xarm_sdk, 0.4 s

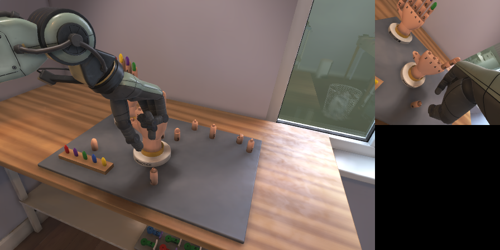R 497 -149 912, -2 -25 -97, 100 -7 -1, 15, tips 19 32 148, 20 81 150, 8 52 89, -14 48 80. Base. Camera 143 -391 1206, 79 32 -52, 40 -91 6
arm.set_servo_cartesian([496.7, -148.8, 911.5, -179.6, 14.8, 86.2])
arm.set_gripper_position(112)
arm.move_thumb(19.3, 32.1, 148.3)
arm.move_index(20.4, 80.7, 150.0)
arm.move_middle(7.9, 52.3, 89.1)
arm.move_ring(-13.5, 48.2, 79.8)
base.move(0.0, 0.0, 0.0)

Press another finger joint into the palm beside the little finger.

arm.set_servo_cartesian([503.1, -160.1, 865.5, -179.8, 18.6, 66.7])
arm.set_gripper_position(116)
arm.move_thumb(19.2, 32.1, 148.3)
arm.move_index(20.9, 80.3, 150.0)
arm.move_middle(8.0, 52.4, 88.9)
arm.move_ring(-13.6, 48.4, 79.1)
